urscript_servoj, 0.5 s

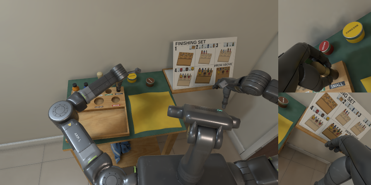R joints 6 126 33 125 105 -64 54, 422 -257 223, 0 0 -100, 100 0 0, 96, tips 15 -12 123, 21 106 124, 4 106 125, -13 107 122, -28 104 102. L joints 104 41 -86 91 59 -81 66, 639 224 71, 0 0 -100, -96 -28 0, 16, tips 15 -28 125, 25 -59 126, 6 -60 125, -10 -43 55, -22 -42 51. Torso joints 167. Base. Camera -89 177 842, 66 -7 -75, -6 -100 5
servoj([0.1058, 2.2041, 0.5742, 2.1763, 1.8325, -1.1126, 0.9378]) # right
rq_move(0) # right
set_thumb([0.015, -0.012, 0.123]) # right
set_index([0.021, 0.106, 0.124]) # right
set_middle([0.004, 0.106, 0.125]) # right
set_ring([-0.013, 0.107, 0.122]) # right
set_little([-0.028, 0.104, 0.102]) # right
servoj([1.8159, 0.7207, -1.4927, 1.5806, 1.0221, -1.4149, 1.1566]) # left
rq_move(212) # left
set_thumb([0.015, -0.028, 0.125]) # left
set_index([0.025, -0.059, 0.126]) # left
set_middle([0.006, -0.060, 0.125]) # left
set_ring([-0.010, -0.043, 0.055]) # left
set_little([-0.022, -0.042, 0.051]) # left
set_torso([0.167])
set_base([0.000, 0.000, 0.0000])

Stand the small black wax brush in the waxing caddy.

servoj([0.1044, 2.2048, 0.5742, 2.1754, 1.8324, -1.1119, 0.9376]) # right
servoj([1.7970, 0.7216, -1.4970, 1.5828, 1.0060, -1.4000, 1.1659]) # left
rq_move(251) # left
set_thumb([0.018, -0.051, 0.118]) # left
set_index([0.022, -0.047, 0.121]) # left
set_middle([0.005, -0.052, 0.122]) # left
set_ring([-0.011, -0.043, 0.055]) # left
